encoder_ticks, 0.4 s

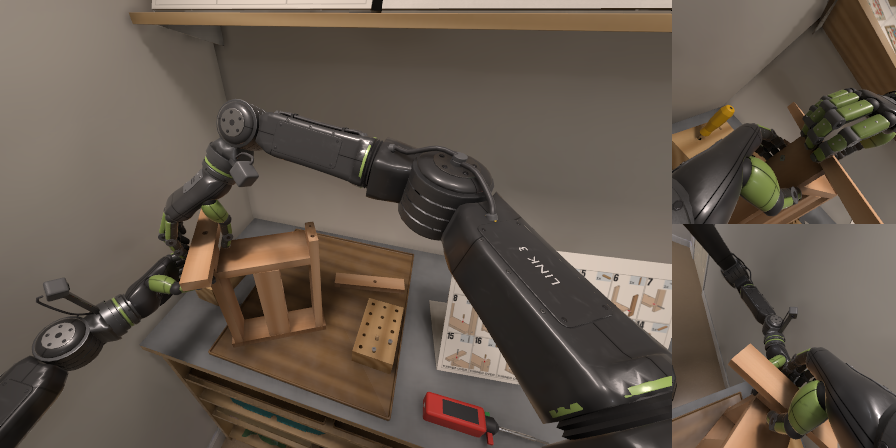R joints 99 2 -86 57 122 -69 -46, 504 130 315, 0 4 -100, -15 99 4, 51, tips 15 14 124, 20 79 126, 4 79 125, -13 79 121, -28 81 109. L joints 21 47 -27 100 128 -28 15, 515 139 253, 0 -100 0, -100 0 -1, 53, tips 15 -14 124, 21 -82 125, 3 -82 125, -12 -83 122, -27 -77 109. Torso joints 458. Base. Head -13 38. Camera 108 -17 640, 77 -18 -61, -22 -98 0
3171,2067,1066,2698,3438,1260,1526,51,15,14,124,20,79,126,4,79,125,-13,79,121,-28,81,109,2290,2583,1741,3188,3499,1733,2218,53,15,-14,124,21,-82,125,3,-82,125,-12,-83,122,-27,-77,109,458,0,0,2048,1903,2477

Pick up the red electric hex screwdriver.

3212,2076,1076,2685,3479,1204,1520,53,15,13,124,20,81,125,4,81,125,-13,81,121,-28,83,109,2290,2583,1741,3187,3499,1733,2219,38,19,-66,103,20,-52,118,5,-64,121,-12,-74,121,-27,-77,109,458,0,0,2048,1903,2477
